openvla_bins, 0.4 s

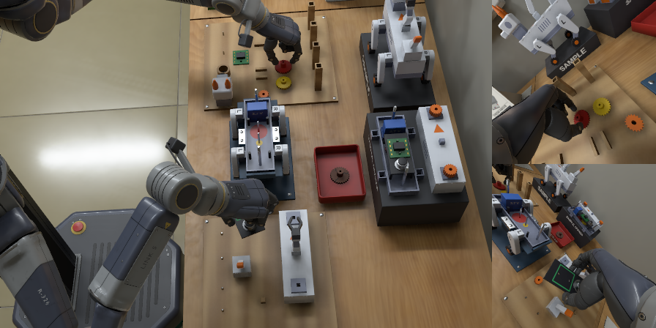R 2 94 1163, 7 52 85, 93 -35 14, 44, tips 15 15 125, 23 73 125, 6 74 125, -10 41 59, -22 41 54. L 93 -253 1507, 7 52 85, -100 6 4, 14, tips 15 -27 124, 15 -68 126, 7 -43 74, -10 -40 66, -21 -39 60. Base. Camera 1181, -7 -52 -85

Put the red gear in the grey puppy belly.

128 128 128 128 128 128 77 128 128 128 128 128 128 128 128 128 128 128 128 128 128 128 128 130 131 128 128 128 22 128 124 128 128 133 128 128 128 128 128 128 128 128 128 128 128 128 128
